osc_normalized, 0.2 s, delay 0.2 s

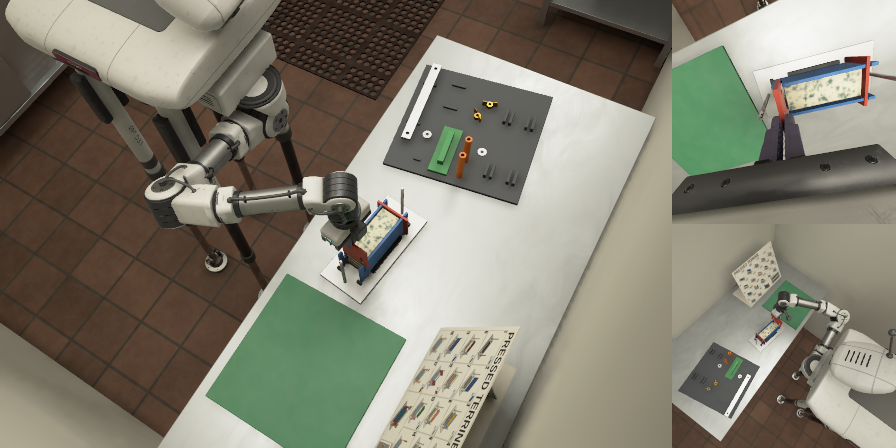R 594 -175 184, 0 0 -100, 13 99 1, 5. Base. Camera 964 -615 1416, -30 33 -89, 85 53 -9

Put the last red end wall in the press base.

[0.000, 0.002, -0.025, 0.000, 0.000, 0.000, 1.00, 0.000, 0.000, 0.000]
